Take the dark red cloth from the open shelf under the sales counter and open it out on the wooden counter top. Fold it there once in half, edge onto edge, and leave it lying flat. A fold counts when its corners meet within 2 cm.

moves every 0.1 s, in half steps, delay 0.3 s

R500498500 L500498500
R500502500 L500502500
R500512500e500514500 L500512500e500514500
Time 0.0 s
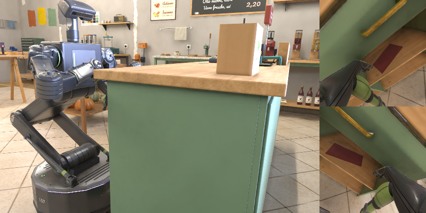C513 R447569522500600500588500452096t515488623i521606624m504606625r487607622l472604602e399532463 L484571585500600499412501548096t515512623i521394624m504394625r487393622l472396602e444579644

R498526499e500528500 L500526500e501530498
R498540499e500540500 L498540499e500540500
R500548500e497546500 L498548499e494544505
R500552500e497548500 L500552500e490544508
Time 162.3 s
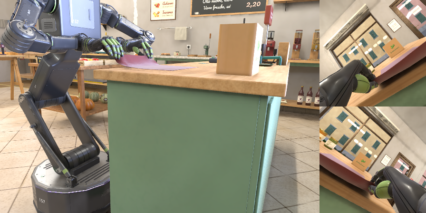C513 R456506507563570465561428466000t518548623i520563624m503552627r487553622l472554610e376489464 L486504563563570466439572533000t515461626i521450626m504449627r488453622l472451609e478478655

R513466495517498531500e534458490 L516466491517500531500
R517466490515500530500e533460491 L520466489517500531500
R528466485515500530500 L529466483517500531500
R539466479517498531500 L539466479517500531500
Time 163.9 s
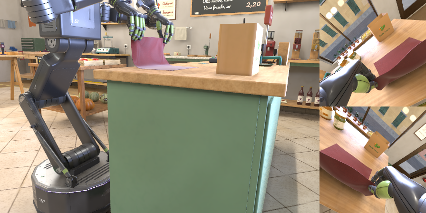C513 R476486497505600497587495452000t518548623i520563624m503551627r487553622l472554610e398466462 L506484552505600497412506548000t514461625i521450626m504449627r488453622l472451609e490452641

hold
hold
R522508489504500508500 L532508486504500508500
R547518474508500513500 L566520468508498513500
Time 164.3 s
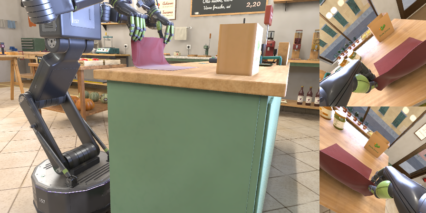C513 R476487496505600497587495452000t518548623i520563624m503551627r487553622l472554610e398466462 L506485552505600497412506548000t514461625i521450626m504449627r488453622l472451609e490452641

R560526466510500514500 L576530461509498516500
R559530468508498513500 L571532462508500513500
R555532470506500509500 L562534468506500509500
R548532473503500507500 L551534472503500507500
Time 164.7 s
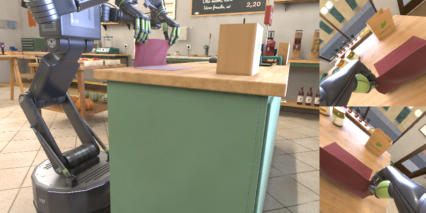C513 R482490493498600501587502452000t518548623i520563624m503551627r487553622l472554610e400466463 L515487548498600501412498547000t514461625i521450626m504449627r488453622l472451609e491453637

R543532477504500505500 L542534478504500505500e500506458
R538534480502500504500 L535534481502500504500e499504463
R530534485500500503500 L530534482500500503500
R524532487502500501500 L525534486502500501500
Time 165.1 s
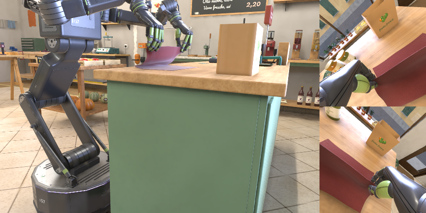C513 R494497486490599505587511452000t518548623i520563624m503551627r487553622l472554610e407466468 L527495541490599505413489547000t514461625i521450626m504449627r488453622l472451609e491455626

R520530489 L520532489
R517528490 L516528491
R516526491 L515526493
R515522493 L512522494
